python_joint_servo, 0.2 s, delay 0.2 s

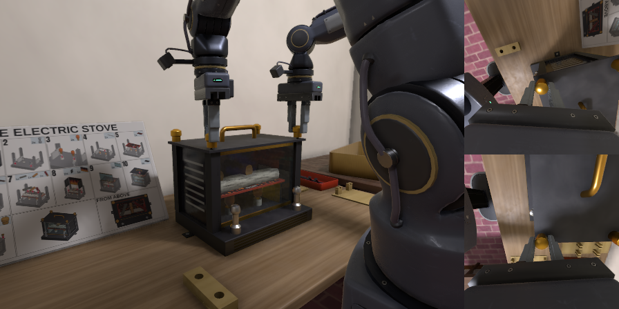R joints -15 28 7 93 -24 69 -61, 461 -109 249, 0 0 -100, 100 5 0, 26. L joints -23 24 -14 94 -15 67 86, 464 173 250, 0 0 -100, 94 -35 0, 26. Torso joints 489. Base. Camera -1 492 311, 77 -62 -18, -63 -78 -1
right.servo_j([-0.265, 0.487, 0.127, 1.620, -0.413, 1.202, -1.062])
right.gripper.move(0.026)
left.servo_j([-0.403, 0.424, -0.246, 1.642, -0.262, 1.163, 1.500])
left.gripper.move(0.026)
torso.move(0.489)
base.move(0.000, 0.000, 0.000)

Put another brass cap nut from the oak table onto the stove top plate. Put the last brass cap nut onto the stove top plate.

right.servo_j([-0.420, 0.489, -0.087, 1.620, -0.314, 1.172, -0.201])
right.gripper.move(0.000)
left.servo_j([-0.270, 0.420, -0.068, 1.645, -0.342, 1.176, 0.614])
left.gripper.move(0.000)
